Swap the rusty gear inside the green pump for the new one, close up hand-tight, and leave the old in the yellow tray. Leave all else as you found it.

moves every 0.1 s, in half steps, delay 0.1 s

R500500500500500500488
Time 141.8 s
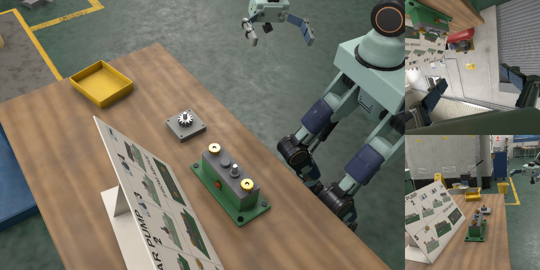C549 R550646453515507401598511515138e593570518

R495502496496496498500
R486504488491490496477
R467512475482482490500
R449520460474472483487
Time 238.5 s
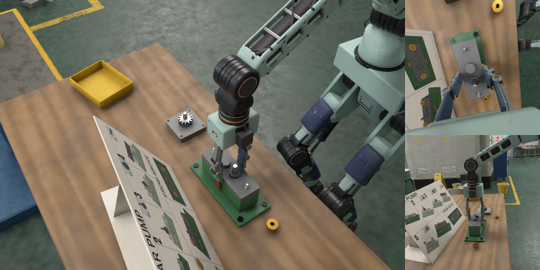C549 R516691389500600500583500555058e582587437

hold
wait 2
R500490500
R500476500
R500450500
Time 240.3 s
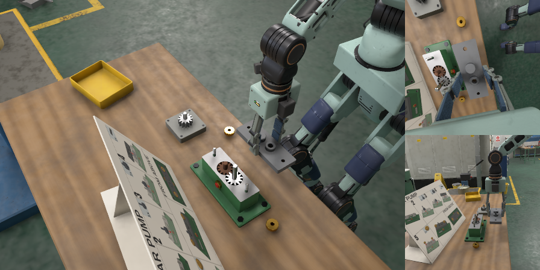C549 R539690404500600500583500556057e598570449

R500580500e463530477
R501560502
R499540503
R500520500
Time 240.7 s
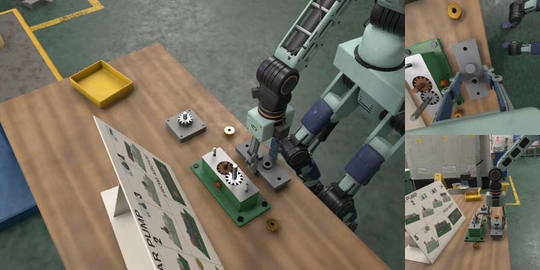C549 R539705404500600500583500556057e592575444

R500510500
hold
hold
R500494500
hold
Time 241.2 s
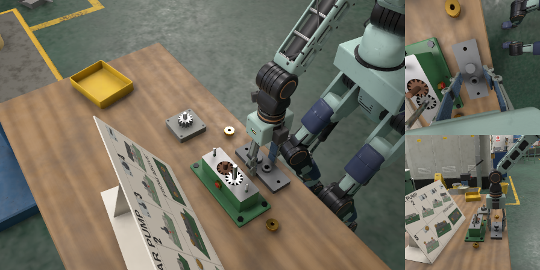C549 R539706404500600500583500556057e591576444

hold
hold
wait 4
R501500502500500500512
hold
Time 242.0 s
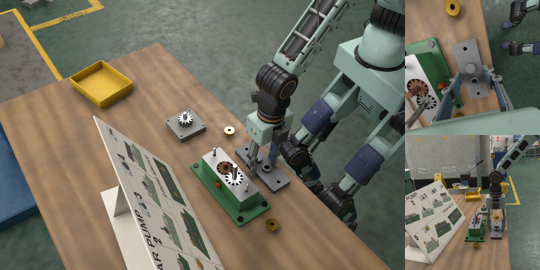C549 R539706404500600500583500556059e591576444

hold
hold
R500498500498502501500
R500488500493512504500
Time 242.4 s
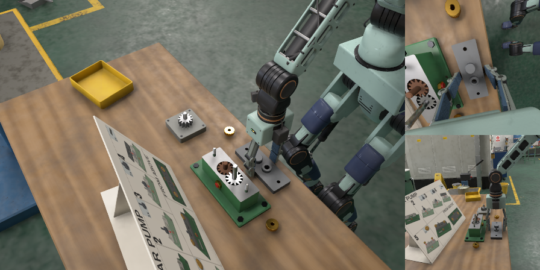C549 R539706404500600500583500555070e591576444

R500472500487526505492
R497446499479542508500
R487426498470554508477
R467420499463562508500
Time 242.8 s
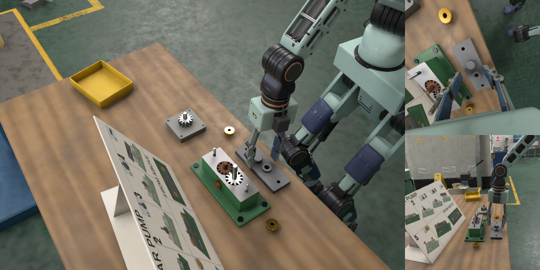C549 R537695404492599485595512527052e598568452

R442422497458568504480
R430434495458566499500
R429448490459558497487
R436472477460550496500
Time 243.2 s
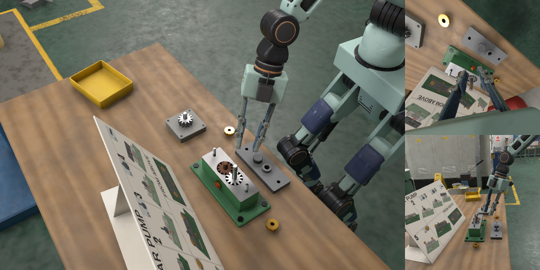C549 R523680402478590463596512474028e601563463

R448496470466540494500
R466512469474528495500
R481514476482520497500
R493510488490510499500
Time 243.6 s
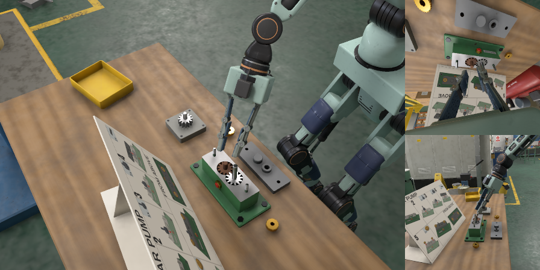C549 R515681397472583452587500450028e594565464

hold
R502500499
hold
hold
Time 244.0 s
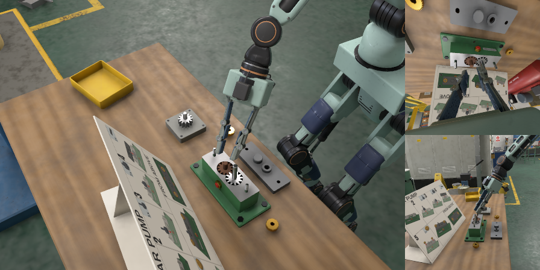C549 R515682396471582451586500449028e593566465

hold
R498512497500500500497
R496522493
R495530491501500502497
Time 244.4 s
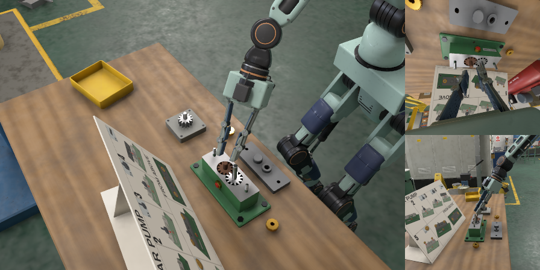C549 R514684395471582451586500449025e591567464

R498532492
R500528496
R497520499
hold
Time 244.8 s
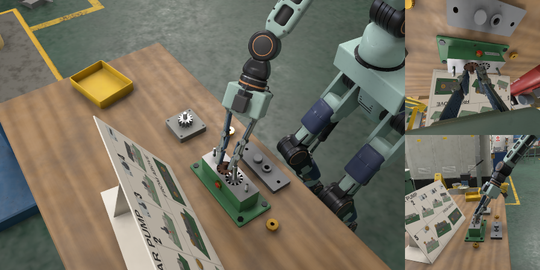C549 R514690394471582451586500449022e587569464

hold
hold
R500500500500500500478
hold
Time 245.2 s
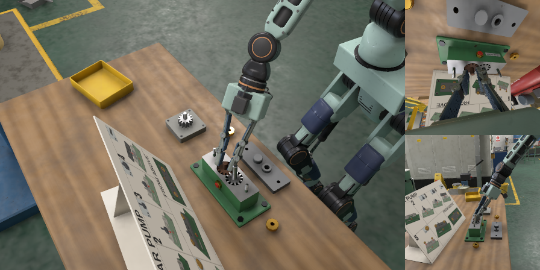C549 R514690394471582451586501449022e587570464

hold
hold
hold
hold
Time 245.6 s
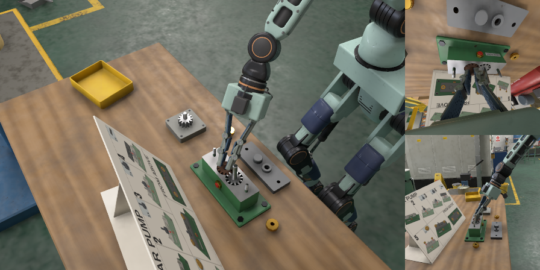C549 R514690394471582451586501449011e587570464

hold
hold
R502488499
R503474501
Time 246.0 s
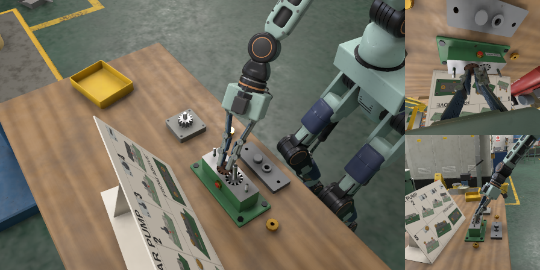C549 R514690394471582451586500449011e588569464

R501450502
R501432502
R498420504
R492422510500502500500
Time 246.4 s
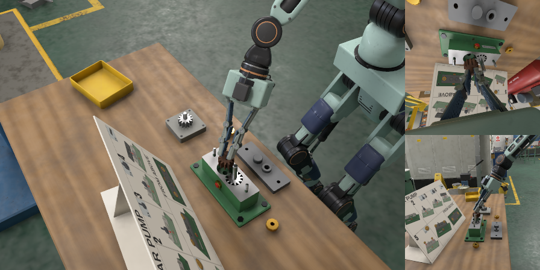C549 R514676395470582451586501449011e597564463

R474446527499506498500
R456474547499510498500
R434494569502514499500
R418500585503518501500
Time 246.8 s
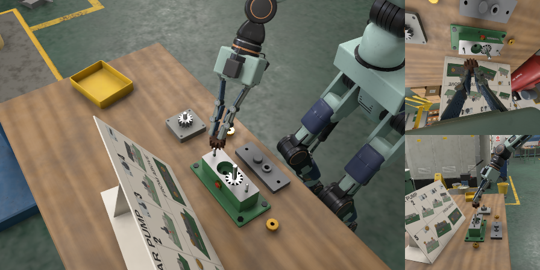C549 R504669404468583454582500443011e597564465

R414502590503520501500
R413502593500522500500
R413500593500522500500
R412500596501520502500
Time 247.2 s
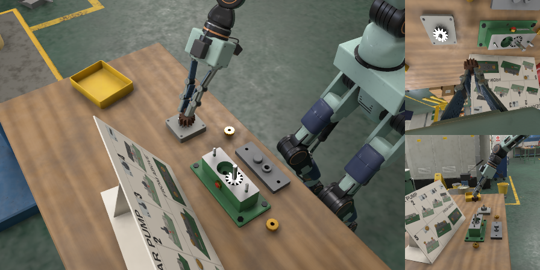C549 R485669425462583460572500431011e588568467

R411502594501520502500
R413502593499522503500
R414502590499522503500
R411500594500522504500
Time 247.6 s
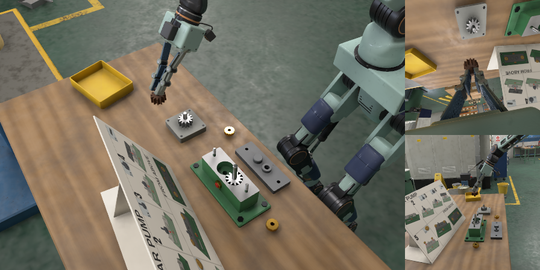C549 R465670445456583466561500421011e577575470

R413500593500520504500
R413500593500520504500
R413500593499520505500
R413502593499522505500
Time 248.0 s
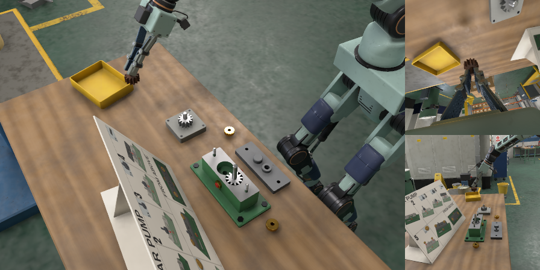C549 R446671466450582473548501412011e565585474

R414508590499522505500
R417520584497520506500
R435540566497516506500
R454556548499514505500
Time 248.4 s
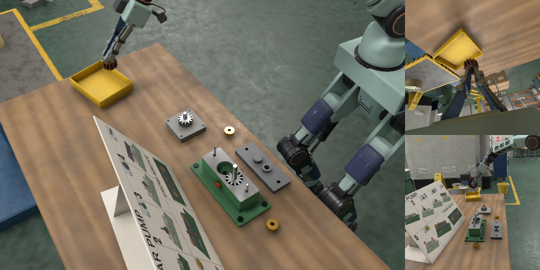C549 R429676484444580479535500406011e553602482

R475552524499512505500
R491538508499508505500
R500518500499504503500
R501506497
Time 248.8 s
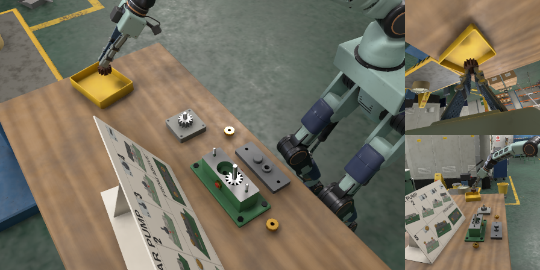C549 R425685487441578482529500404011e551606483

hold
hold
R500518500
R500538500
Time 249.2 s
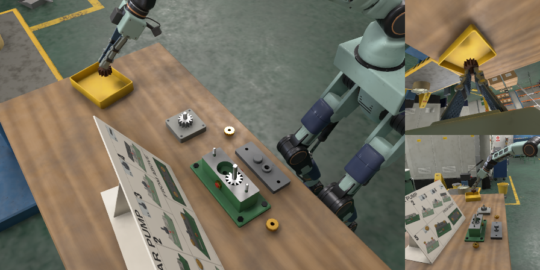C549 R425687487441579482529500404011e550607483

R500548500
R500540500
R500522500
R500506500
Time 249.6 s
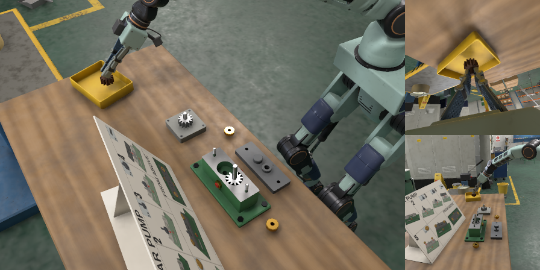C549 R425695487441579482529500404011e549611483

hold
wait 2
R500502500
R500504500
R500504500
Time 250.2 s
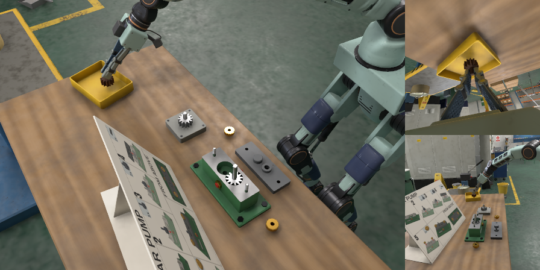C549 R425696487441579482529500404011e549611483

R503504501
R503504501
R500502500
R500502500
